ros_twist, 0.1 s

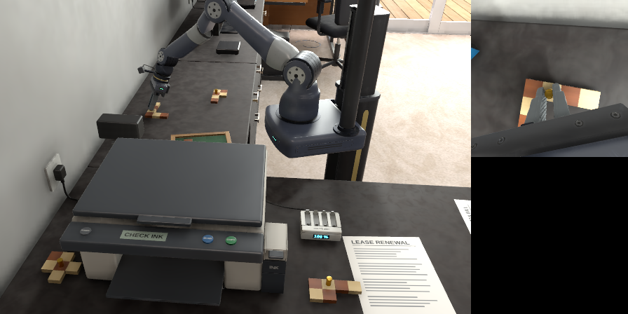R 582 -360 33, 39 4 -92, 9 -100 0, 13. Base. Camera 614 1339 855, -19 -82 -54, -97 23 0

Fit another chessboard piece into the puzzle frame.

twist: {linear: {x: -0.011, y: 0.024, z: 0.116}, angular: {x: 0.00, y: 0.00, z: -0.22}}
gripper: {position: 0.000}
cmd_vel: {linear: {x: 0.000, y: 0.000}, angular: {z: 0.00}}
